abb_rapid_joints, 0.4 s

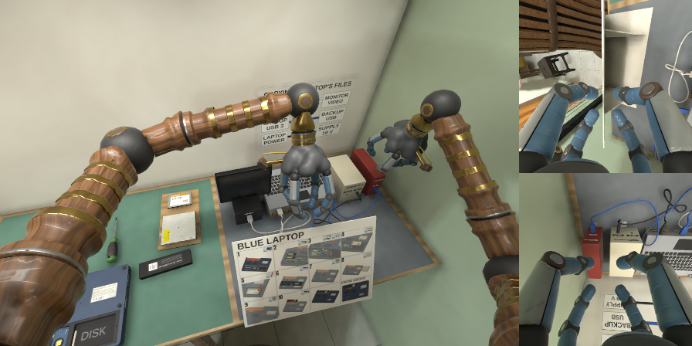R joints 61 52 -59 102 47 -103 -43, 745 -451 262, 33 2 -94, 47 86 18, 60, tips 0 -40 179, 39 0 179, 0 40 179, -40 0 179. L joints 12 77 -81 95 107 -98 -39, 495 -131 314, -49 -10 -87, 46 82 -35, 41, tips 0 31 179, 31 0 179, 0 -30 179, -31 0 179. Torso joints 438. Base. Camera 118 -3 862, 68 0 -73, 0 -100 0
T_ROB_R: MoveAbsJ [60.7,52.2,-59.0,101.7,47.3,-102.7,-42.6], vmax, fine, tool0;
T_ROB_R: g_MoveTo 60.3;
T_ROB_R: Set_thumb [0.0,-40.0,179.0];
T_ROB_R: Set_index [39.3,-0.2,179.1];
T_ROB_R: Set_middle [-0.3,40.0,179.1];
T_ROB_R: Set_ring [-39.6,-0.3,178.9];
T_ROB_L: MoveAbsJ [12.5,76.8,-80.9,94.7,107.2,-97.6,-38.7], vmax, fine, tool0;
T_ROB_L: g_MoveTo 41.5;
T_ROB_L: Set_thumb [0.0,30.6,178.6];
T_ROB_L: Set_index [30.8,0.1,178.9];
T_ROB_L: Set_middle [0.0,-30.4,178.8];
T_ROB_L: Set_ring [-31.0,0.0,178.9];
Set_torso [438.3];
Set_base [0.0,0.0,0.0];

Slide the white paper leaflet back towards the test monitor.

T_ROB_R: g_MoveTo 60.5;
T_ROB_R: Set_thumb [0.0,-39.5,179.0];
T_ROB_R: Set_index [39.2,-0.2,179.1];
T_ROB_R: Set_middle [-0.4,40.5,179.1];
T_ROB_R: Set_ring [-39.5,-0.2,179.2];
T_ROB_L: MoveAbsJ [12.9,74.1,-82.7,97.0,104.6,-95.8,-37.5], vmax, fine, tool0;
T_ROB_L: g_MoveTo 41.6;
T_ROB_L: Set_thumb [0.0,30.7,178.6];
T_ROB_L: Set_index [31.3,0.1,178.8];
T_ROB_L: Set_middle [0.0,-30.5,178.7];
T_ROB_L: Set_ring [-31.1,0.0,178.8];
Set_base [0.1,0.0,0.0];
